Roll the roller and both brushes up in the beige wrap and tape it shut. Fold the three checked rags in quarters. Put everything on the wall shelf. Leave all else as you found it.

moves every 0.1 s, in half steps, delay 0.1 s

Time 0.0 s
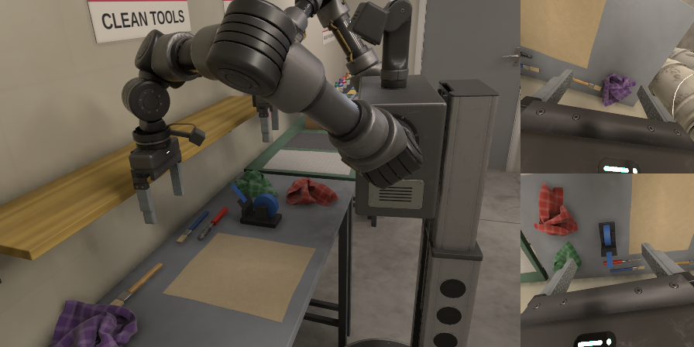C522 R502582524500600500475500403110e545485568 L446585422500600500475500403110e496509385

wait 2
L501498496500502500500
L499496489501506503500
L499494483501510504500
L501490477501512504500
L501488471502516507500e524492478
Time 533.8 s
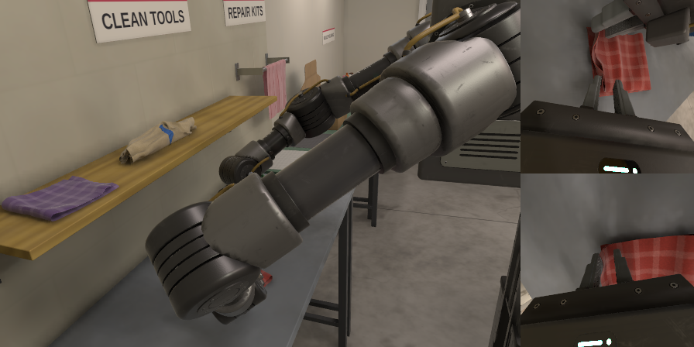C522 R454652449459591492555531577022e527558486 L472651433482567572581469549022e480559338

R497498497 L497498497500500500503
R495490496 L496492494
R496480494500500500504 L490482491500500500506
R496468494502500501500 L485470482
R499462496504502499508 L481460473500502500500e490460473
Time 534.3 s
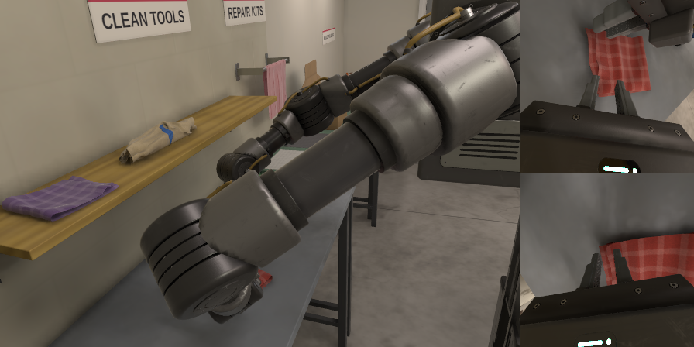C522 R453648448459591493555531577022e526555486 L470647430481567572581469549028e479556335

R510462503506502500500 L481458468501504498500
R518468510508502501511 L481460467501506498505
R524474516511502499500 L480460464501506498500
R526476517511504499512 L482460465501506498500
R532482519511504499500e496484520 L486464460501506498500
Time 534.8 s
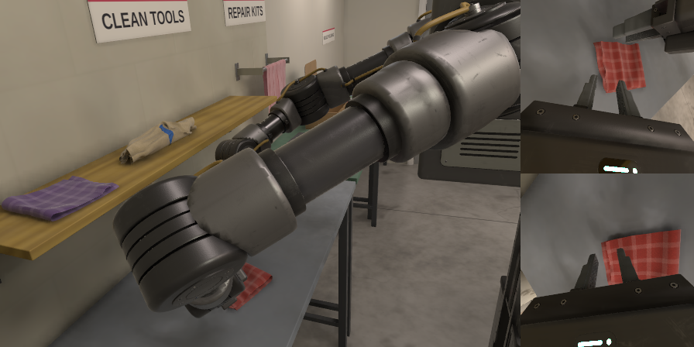C522 R458639451459591501557525578037e524550492 L465636421486567573583468545033e478545325

R536488518513504500500 L492466455501506498503
R544498521515506499500 L497468453501506498500
R548506520517506499504 L501470452500506500500
R550510521517506499500 L505474451500506500500e527486444
R550510521517506499500 L506474449500506500503e529484442
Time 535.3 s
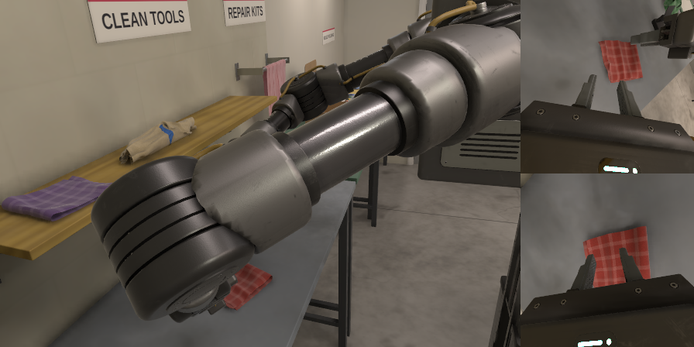C522 R469639456459590516561514578041e525550495 L464627408490566574585467541036e482537312

R549510522519506500500 L507474447500506500500e527480450
R548510520518506502503 L505474453500506500500
R539508517515504501500 L504480463500506500500
R526504511509502499500 L504486476
R511502506 L503494490
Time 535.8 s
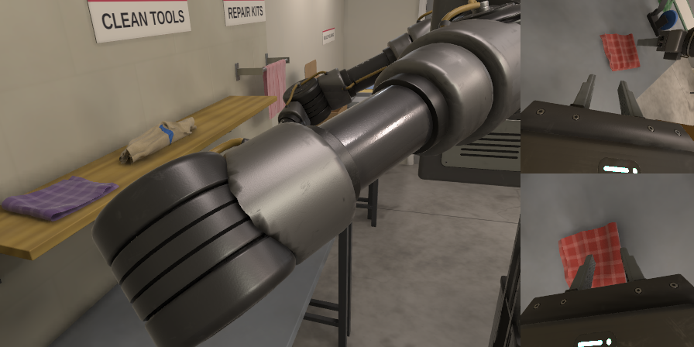C522 R480641461459587529564504577044e526553493 L466622396493566575587467537039e488532302

L501498498
hold
hold
L500500500
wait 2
R501500503
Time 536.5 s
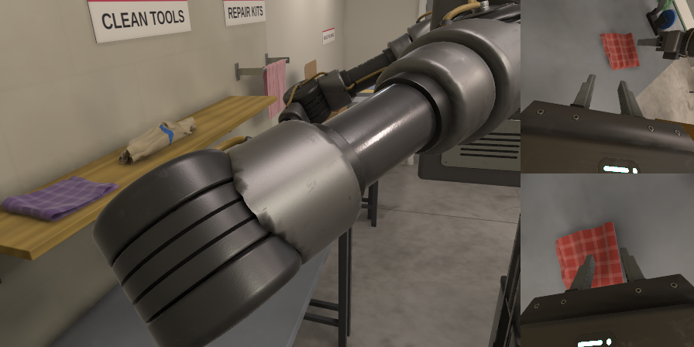C522 R480641461460587530564504577044e526554493 L466621396494566575587467537039e488532301

hold
R502500501
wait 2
R502504501
R501510503
R501520504
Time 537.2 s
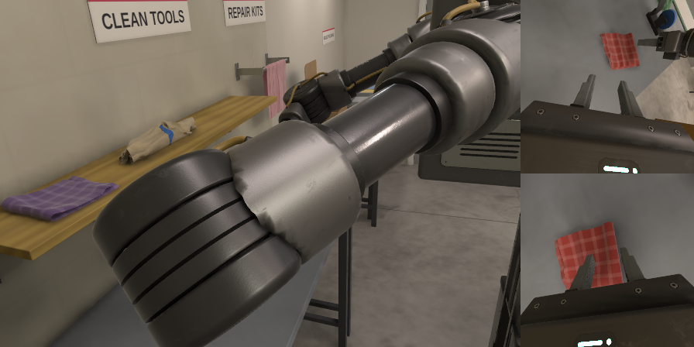C522 R481642461460587530564503577044e526554493 L466621396494566575587467537039e488532301

R503526505
R503530505501500503500
R503530505
R501528503
R501528503
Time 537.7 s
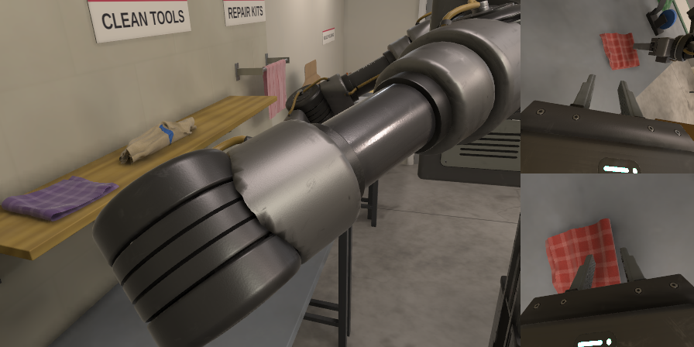C522 R481649462459586530564504576044e528558492 L466621396494566574587467537039e488532301

R502522501
R502514501
hold
R500502500
hold
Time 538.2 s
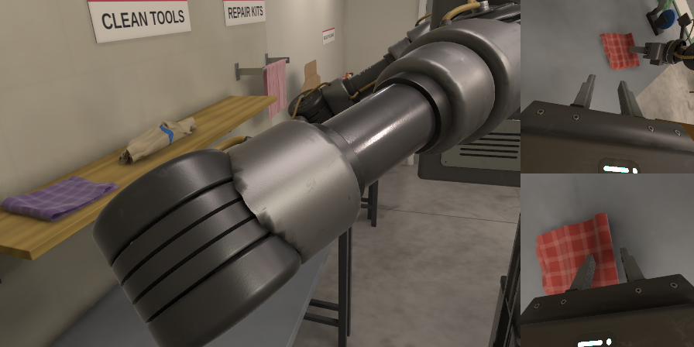C522 R481653463459586530564504577044e529560492 L466621396494566575587467537039e488532301

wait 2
R502502501
R501504503
R499506502
R500506500
R501504498
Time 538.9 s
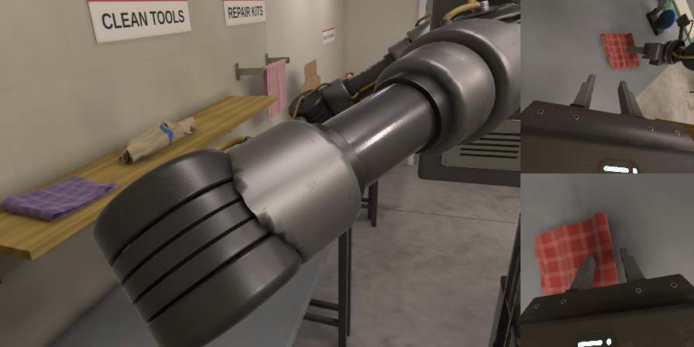C522 R481655463459586530564504577044e529561492 L466621396494566574587467537039e488532301

R500504500
R500506500
R500506500500500500494
R500504500
R499506497498500499490
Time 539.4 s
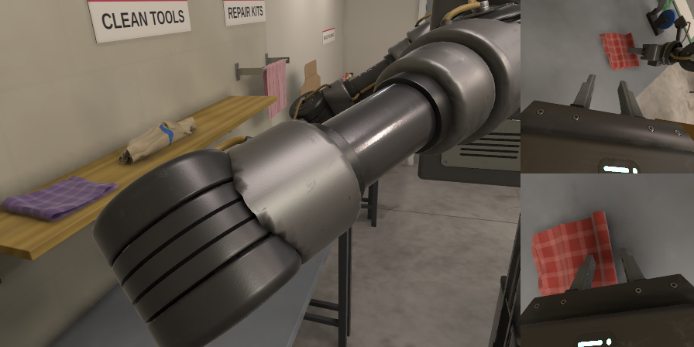C522 R481656463459586530564504577039e529561491 L466621396494566575587467537039e488532301

R498506499
R498506499500500500497
R497504497
R499504497500500500496
R497506497
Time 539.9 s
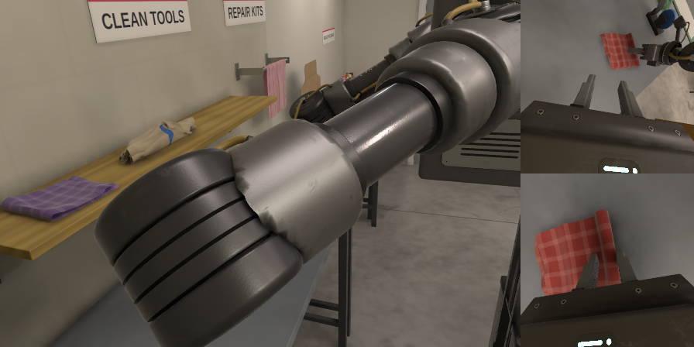C522 R480656462458586529564505577027e529561491 L466621396494566574587467537039e488532301

R496506499498500499495
R497506497
R498504499500500500496
R497504497
R497506497498500499494
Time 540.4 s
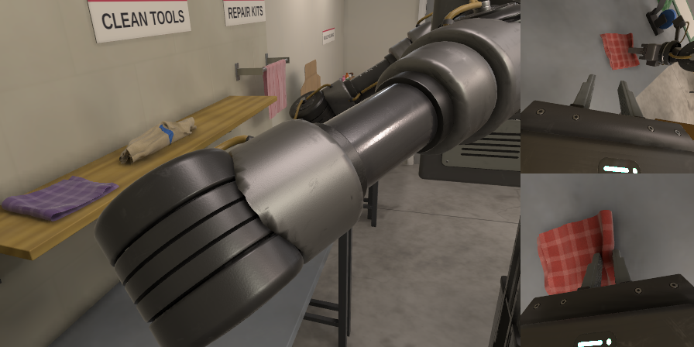C522 R480656461458586529564506576019e529561490 L466621396494566574587467537039e488532301

R497506497
R496506494498500499493
R494504494500500500493
R494506494500500500494
R494506494500500500494
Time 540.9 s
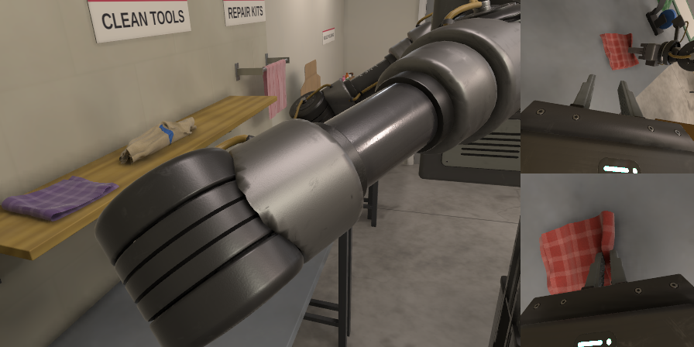C522 R479656460457586529564507576010e529561489 L466621396494566574587467537039e488532301

R496504494501500498495
R497504495499500497495
R499506497498498499495
hold
R500504500500500500500
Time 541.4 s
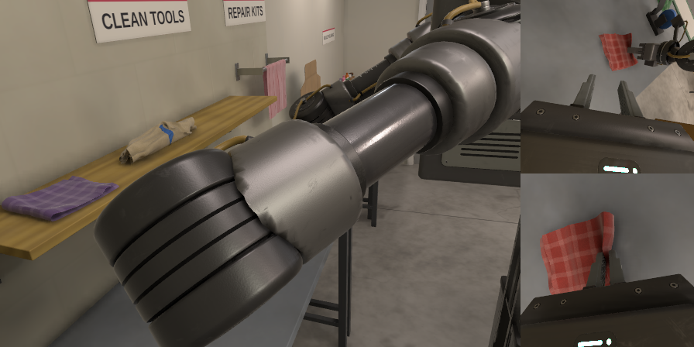C522 R478656459457586528564507577009e529561488 L466621396494566575587467537039e488532301

hold
hold
R500490500
R500474500499498497500
R498450499
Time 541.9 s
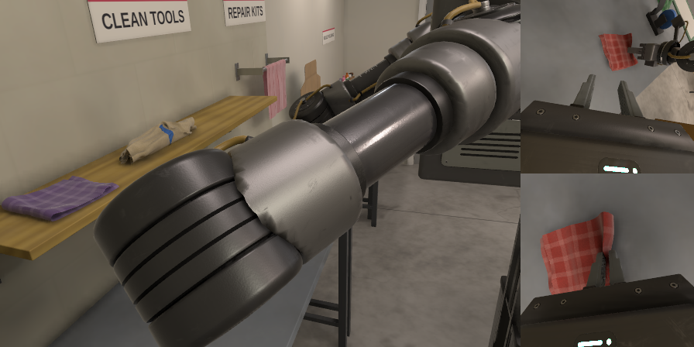C522 R478654459458586528564507577008e528560489 L466621396494566575587467537039e488532301

R502432501501498498500
R504422499500498500500
R506422500497498501500
R508422502497498501500e479442518
R508422507499498502500e473422510
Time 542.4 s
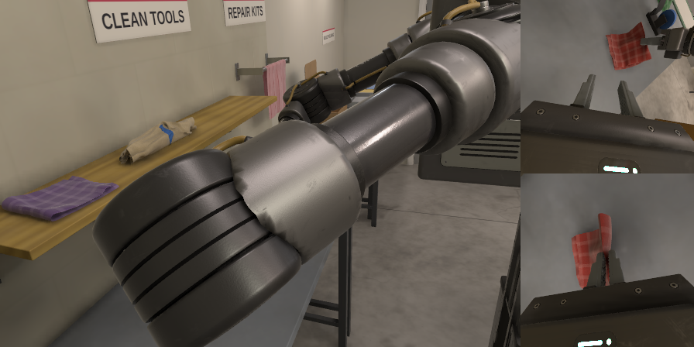C522 R479635459457587525562508578008e524549496 L466621396494566575587467537039e488532301

R512422514499496502500e476410515
R517426520499496502500e481408519
R519428525499496502500e486404525
R520426530499496502500e491398522
R519428533499496502500e495394522
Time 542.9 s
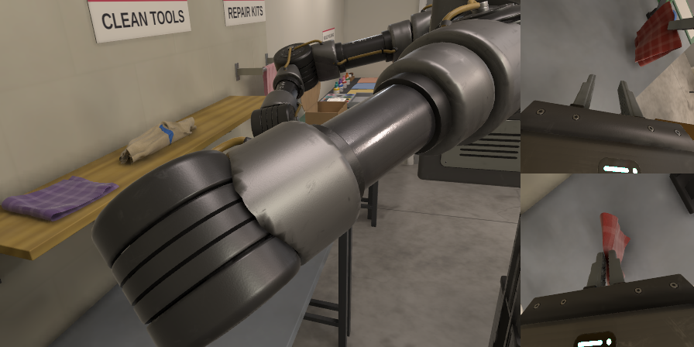C522 R483615463453585523559511580008e520524501 L465621396494566575587467537039e488532301

R517432537500494500500e503396522
R516432541500494500500e512396527
R515434543499494502500e519406532
R514436547501494503500
R514440549502494501500
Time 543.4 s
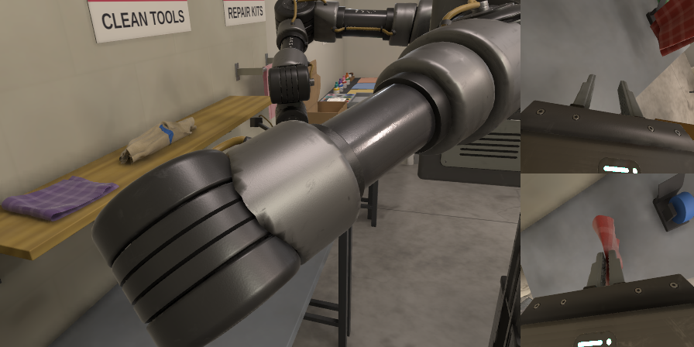C522 R487596474450584520554512583008e523499509 L465621396494566575587467537039e488532301

R513438551500494500500
R513438551499494502500
R512440548501494503500
R514440549501494503500
R514440549501494503500
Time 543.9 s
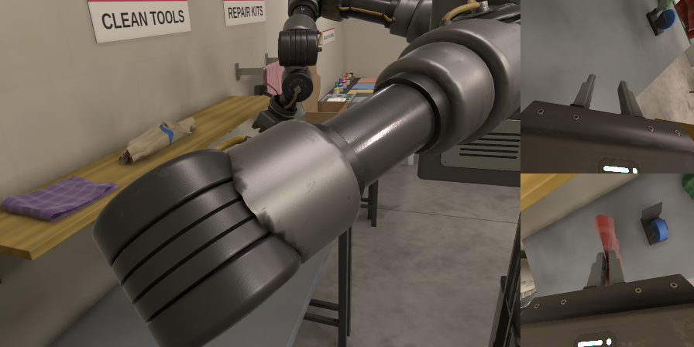C522 R490580487448583518549512586008e535486526 L466621396494566575587467537039e488532301

R513440551501494503500
R512442552502494501500
R512444554502494501500e565464553
R512444554501496503500
R511446556501496503500
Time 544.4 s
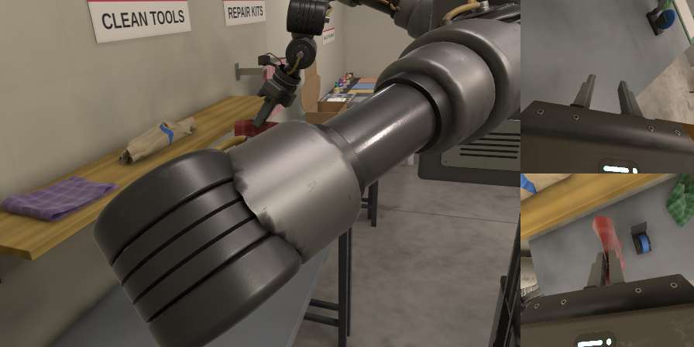C522 R494564502445582516544512589008e552476542 L465621396494566575587467537039e488532301

R510448558502496501500
R510450560502496501500
R509450562504498501500
R511450563504498501500
R512450561504496501500
